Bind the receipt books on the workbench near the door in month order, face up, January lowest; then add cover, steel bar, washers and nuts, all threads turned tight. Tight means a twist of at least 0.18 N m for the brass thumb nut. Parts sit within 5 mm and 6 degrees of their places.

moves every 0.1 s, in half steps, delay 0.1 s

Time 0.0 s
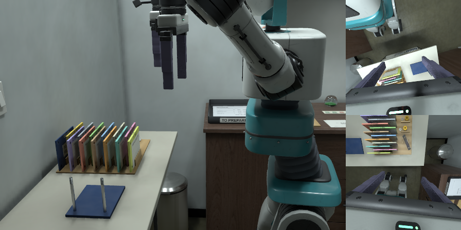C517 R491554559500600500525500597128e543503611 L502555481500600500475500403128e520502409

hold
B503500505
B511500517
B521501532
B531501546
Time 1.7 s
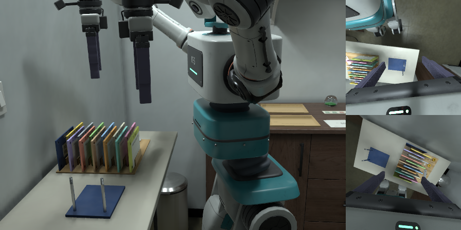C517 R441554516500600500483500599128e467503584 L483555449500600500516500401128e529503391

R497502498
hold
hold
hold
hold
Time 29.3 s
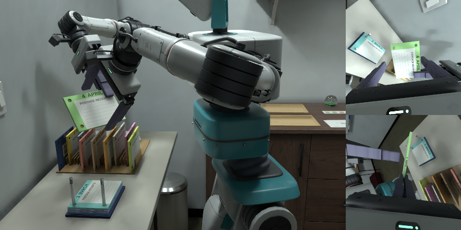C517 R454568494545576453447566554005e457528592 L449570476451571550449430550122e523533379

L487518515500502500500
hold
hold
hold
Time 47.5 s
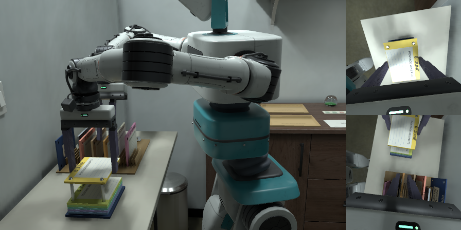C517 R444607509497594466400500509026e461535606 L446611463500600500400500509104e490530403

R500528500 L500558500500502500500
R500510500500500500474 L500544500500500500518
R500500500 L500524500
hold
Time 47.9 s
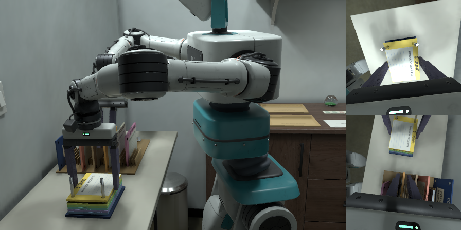C517 R444612509497594466400500509026e460538605 L446623463501600500400501509104e488535404

hold
hold
hold
R500496500 L500496500
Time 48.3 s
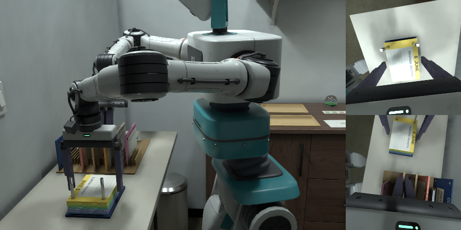C517 R444612509497594466400500509005e460538605 L446623463500600500400500509122e488536404

R500474500 L500478500
R500446500 L500458500
R500418500 L500434500
R500396498e510452498 L502414500500504502500e515458495
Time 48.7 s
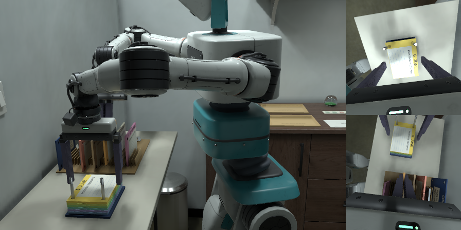C517 R444604509497594466400500509005e461536606 L446616463500600500400500509122e489534404

R499384494500502498500e511446492 L506402499504510511500e534454478
R497384484496506493500e505454483 L510398498510518520500e553462460
R492414453492520479500e490474463 L513406495514524530500e566476445
R484448424485532466500e478492445 L516418497515528534500e575492439
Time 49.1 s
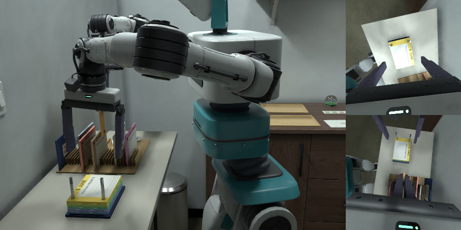C517 R444579506500593464401505514005e463525604 L447594463489599506403488519122e496525399

R477470413482536461500 L514428499518530535500e576506443
R475472411482538461500 L511432504518530535500e575514447
R477472411482540463500 L508436509518530535500
R477472413482540463500 L507442513518530535500
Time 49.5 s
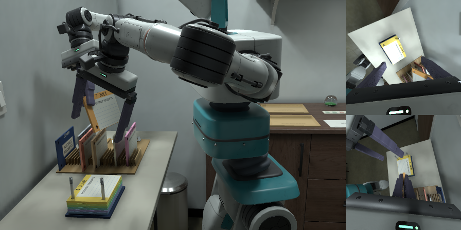C517 R439571487515585450415537538005e458525591 L450578463465591524417458537122e513525386

R476472417480536465500 L502450518518530535500
R478474425483532469500 L497456523518530535500
R481480441486526474500 L490468529515528532500
R487486458490518482500 L484486532512522526500
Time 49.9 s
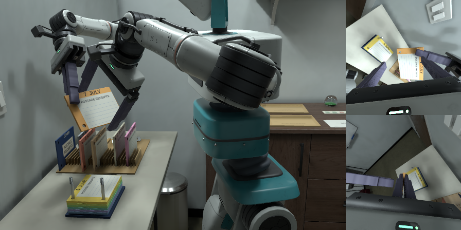C517 R434565469521573435440562551005e454529580 L450567467450574545442433546122e527532378

R493492479494510491500 L478506531507512515500
L479520525
R500500502 L487516515502500500500
hold
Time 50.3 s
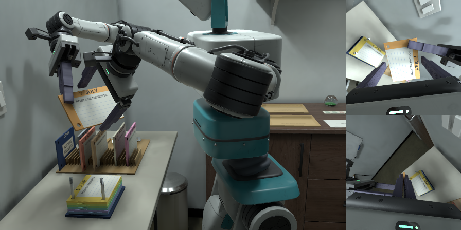C517 R433564465521570431447567552005e453531577 L446568473447567552453426548122e526535378

L500502498500500500500
hold
L500500500500500500479
hold
hold
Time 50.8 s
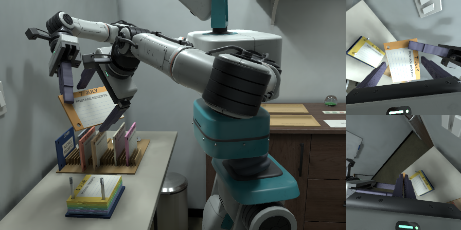C517 R433564465521570431447567552005e453531577 L446569473447567552453426547122e525536378

hold
hold
hold
R500500500500500500521
Re502492500 L500500500500500500496
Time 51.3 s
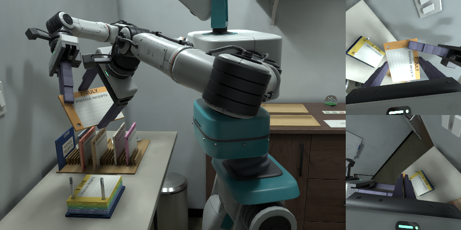C517 R433564465521570431447567552005e453531577 L446569473447567552453426547104e525536378

hold
hold
R499498504 L502502500500500498500
R495484515 L506516491497496495500e504496499
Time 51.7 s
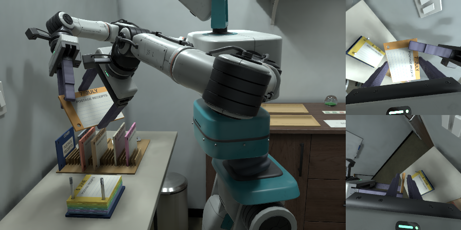C517 R433564465521570431447567552026e454530577 L446569473447567552453426547104e525536378

R491474533500498502500 L509532484496490489500e504494499
R487486556506490511500 L505542483492482479500
R487508572510480520500 L497546486486476470500
R487538576514472528500 L493548485482472465500
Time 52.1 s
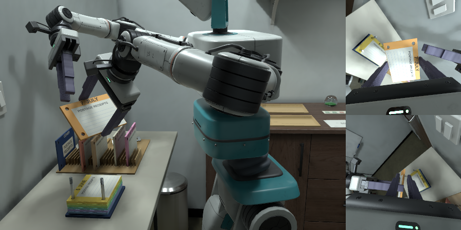C517 R431560472520572433443564552026e455528581 L447575470450574546442432546104e524534379

R489564576517466533500e505506532 L495548485482470463500
R491572573518464537500e507504535 L497548484482468465500
R489570572518464539500e507506535 L499548486482470465500
R489570574518464537500e507508535 L499548486482470463500
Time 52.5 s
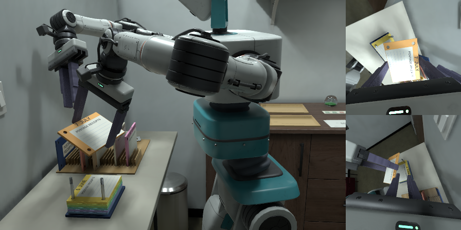C517 R429572489515583447418541540026e456529589 L446586467465590525417458537104e510528387

R489572574518464537500e511510541 L499546486482470463500
R488574568518466535500e513512542 L499546488482472465500
R488574560517470531500 L500546490483474469500
R492570540510480520500 L500550492489480478500
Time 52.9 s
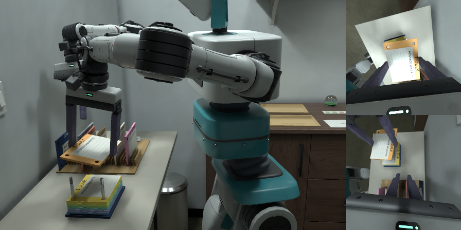C517 R426588505502592461402510519026e458532598 L446597464489599506403488519104e496526398

R498558519504490509500 L501548494494490489500
R499534506 L501528496497496496500
L500508500
hold
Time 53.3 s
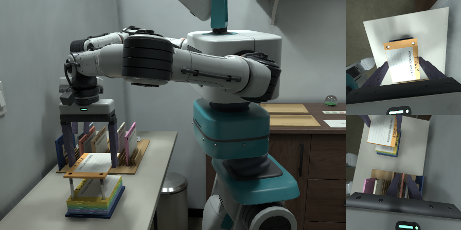C517 R425601511497594466400500509026e459536602 L446606463501600500400501510104e490529403

hold
R502520498 L500512500
R502542498 L500528500e498506500
R500552500 L500548500502502500500e496518499
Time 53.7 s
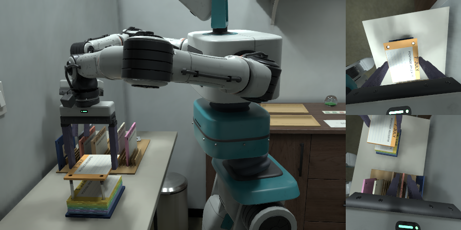C517 R425604511497594466400500509026e459537602 L446608463500600500400500510104e490529403

R500548500 L500558500e494524499
R500528500 L500552500
R500508500500500500474 L500540500500500500518
L500520500
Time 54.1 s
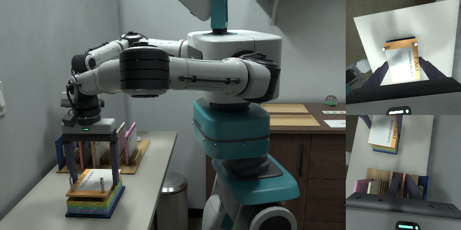C517 R425612511497594466400500509026e458541602 L446620463501600500401501511104e489534404

L500506500
hold
hold
hold
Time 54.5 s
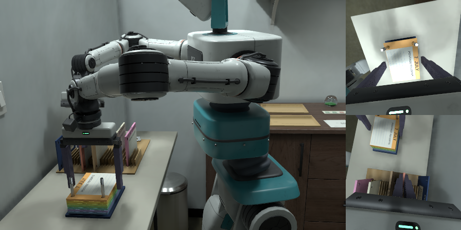C517 R425612511497594466400500509005e458541602 L446621463501600500401501511122e488535404

R500496500 L500496500
R500474500 L500480500
R500446500e504470501 L500460500
R500418500502500500500e506456499 L500436500500500502500
R502396498e504454491 L502418500501502504500
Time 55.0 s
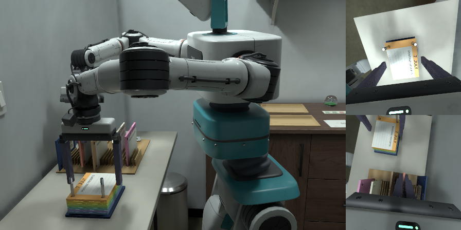C517 R425606511497594466400500509005e459538602 L446617463501600500401501511122e489533403

R503382493499502496500e506452489 L503410504507512513500
R505384483496508493500e504452481 L504408507511522524500
R510414451492520479500 L506418507515526532500
R516448421485532466500 L506432507517528533500
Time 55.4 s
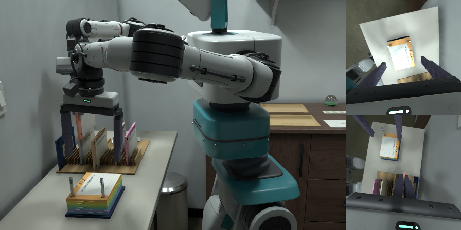C517 R425581509498594465401503512005e460528599 L446597464490599506402489519122e496525398

R515468409482538463500 L504440507518528535500
R515474409482538461500e486504452 L504442509518528535500
R517472408480538461500e489502457 L506440511516530536500
R516472409482538463500 L508440511515530534500
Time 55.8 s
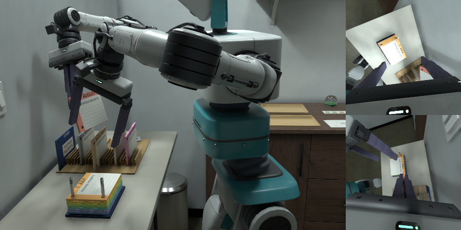C517 R429572490513587452412533535005e456527587 L447583465466591523416460536122e511527387

R512472414482536465500 L508440511517528533500
R512474420483534467500 L506442511517528533500
R507480437486526474500 L501456516514526530500e549520479
R505486458490518482500 L493476524513520524500
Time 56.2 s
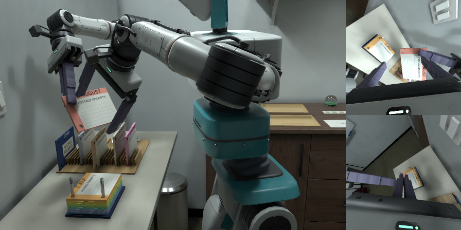C517 R432567473519576438434557549005e454529579 L449571467452578540436438545122e525533379

R502492481 L483502526509512514500
R501498496 L480520523
R500500500500500498500 L486516513
hold
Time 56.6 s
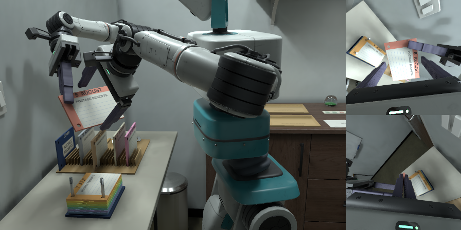C517 R433564465520570432447567553005e454530577 L447568472447567553453426547122e526535378

R500500500500500500500
L502500500
R500500500 L500500502500500500479
hold
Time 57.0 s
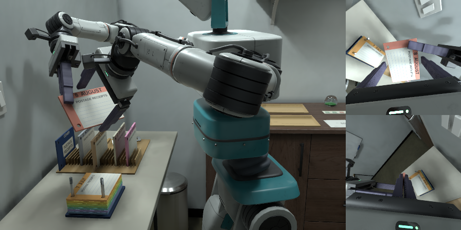C517 R433564465521570432448567553005e453530577 L446569473447567553452426547122e525535378

L500500500
hold
R502500500500500500521
hold
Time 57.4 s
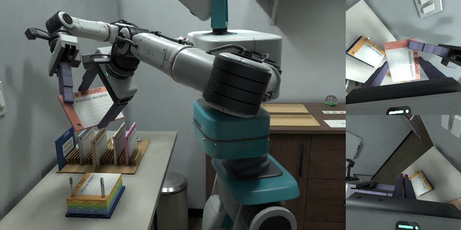C517 R433564465521570432447567553005e453530577 L446569473448567553452426547104e525535378

L500500500500500500496
R500500500
R498498502 L500502498
R495486515 L504516491497496496500
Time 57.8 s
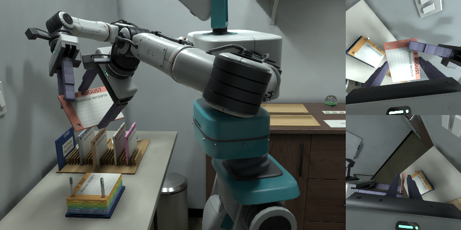C517 R433564465521570432447567553026e453530577 L446569473448567553452426547104e525535378

R492472532 L509534484496490489500
R500476557505494505500e509480535 L506542482490482480500
R513492579512486510500e513478544 L499546484486476470500
R528520594517476515500e515488554 L495548487482472465500
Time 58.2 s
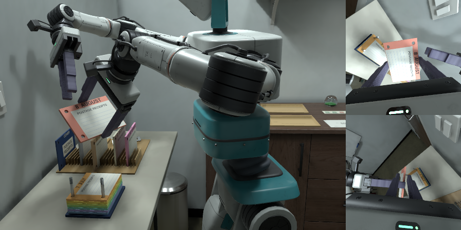C517 R433560474521573434444564553026e455528581 L447577470451576543440435545104e524535379

R541544600523470520500 L495548487482470463500
R546552603527468521500 L497548484482470463500
R547554605527468521500 L499548484482470463500e437472548
R546554603527468521500 L499548486480470463500
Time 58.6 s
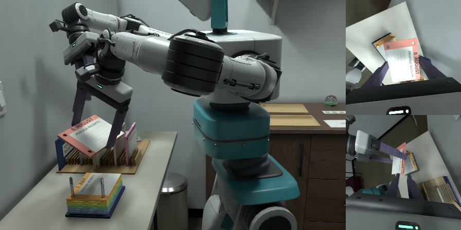C517 R442569497521585453425545548026e458526594 L446588467468592523415462536104e509529387

R545552605526468519500e525494550 L499546486480470465500
R545552605526468519500 L499546486483470467500
R544550603527468521500 L501546487485474468500
R542550602527468521500 L500548492489482478500
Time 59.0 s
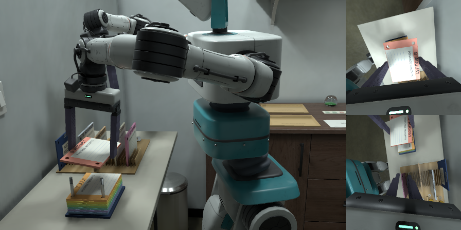C517 R452580520515596475409523534026e464526607 L446598464492600504402491517104e496526398

R542550602526470519500e533502548 L499548496494490489500
R538552594525472519500 L500530498497496496500
R533554581522474516500
R521556551514484509500 L500498500500500500500
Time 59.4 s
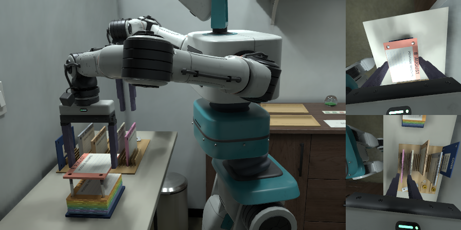C517 R460590540504600493402505517026e471527618 L446606463501600499401501511104e490529403

R509552523507494503500
R504530507
R500508500
hold
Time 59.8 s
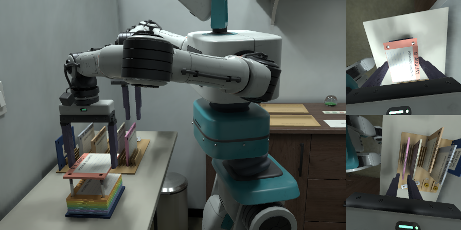C517 R463601547500600500400500510026e473532621 L446606463501600499401501510104e490529403

hold
R500522500 L500512502
R500544500500500502500 L501526504502500500500
R500550500 L500542502e494516501
R500546500500498500500 L500552500e494516501
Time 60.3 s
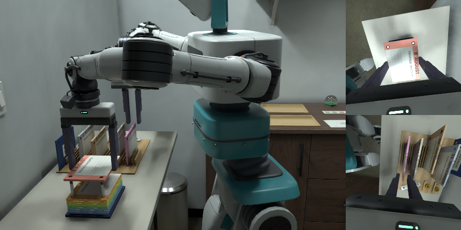C517 R463605547500600500400500510026e472534621 L446609463501600500401501511104e490531403

R500528500 L500548500
R500508500500500500474 L502538500500500500518
L500520500
hold
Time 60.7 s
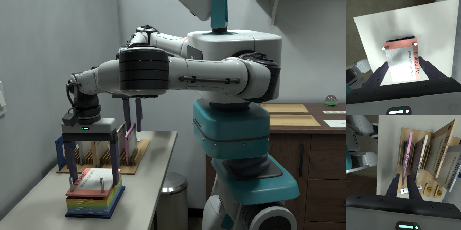C517 R463612547500600500400500509026e471536621 L446618463501600500401501511104e489534404

hold
hold
hold
R500496500 L500496500
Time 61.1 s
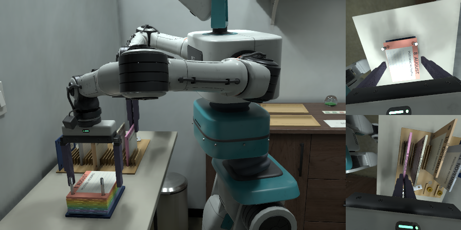C517 R463612547500600500400500509005e471536621 L446620463501600500401501511122e488535404

R500474500 L500480500
R500446500 L500458500
R500416500e513460503 L502434500500502502500
R500394498e514448499 L502416500503504505500
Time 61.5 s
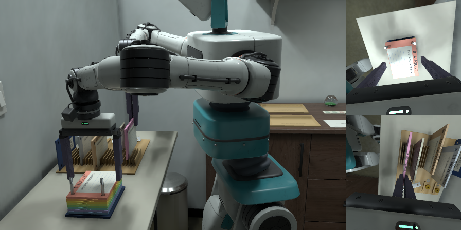C517 R463603547500600500400500509005e472534621 L446613463501600500401501511122e489533404

R500382490499504496500 L507408503507514515500
R497386476496510491500 L513406503511524524500e554468456
R492420442490522480500 L513416505517528531500e565476449
R489458408483534467500 L514428509517530533500
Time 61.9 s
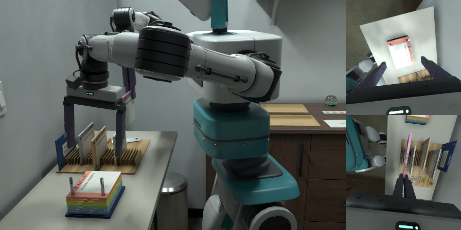C517 R462579543505600497401505515005e474523619 L448593464486599508404485523122e497525397

R486478393480538461500 L512438510517530533500
R483482391480540461500e461506443 L509442514517530533500
R483480391480542463500e466508446 L506446519517532533500
R481480392480540463500e469518451 L505450523517532533500
